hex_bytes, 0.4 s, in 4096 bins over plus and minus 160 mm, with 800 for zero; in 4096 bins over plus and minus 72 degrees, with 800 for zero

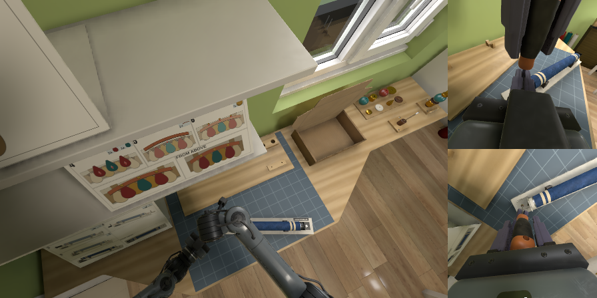R -40 819 -4, 0 100 1, 97 0 -24, 44. L -42 887 -6, 66 21 72, 74 1 -67, 6. Base. Head 0 69. Camera 988, 0 93 36, 100 0 0

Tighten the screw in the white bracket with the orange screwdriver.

8048017F98037FC54B88F800800800800800800ECC800800800800800
